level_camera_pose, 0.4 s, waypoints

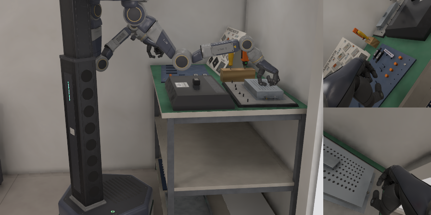R 497 448 1741, 0 100 0, 100 0 -7, 4, tips 18 33 106, 18 61 108, 7 43 74, -10 40 66, -22 39 60. L -32 403 2284, 18 97 15, -95 14 27, 6, tips 17 -32 107, 18 -62 108, 6 -43 74, -10 -40 66, -21 -39 59. Base. Camera 525, 0 30 95, 100 1 0
R624612685500600500600500493004t500500500i500500500m500500500r500500500l500500500 L492601821518597515405514527006t500500500i500500500m500500500r500500500l500500500 B500500500

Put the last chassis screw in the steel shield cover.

R624612685500600500600500493005 L500610807506600505422502563006
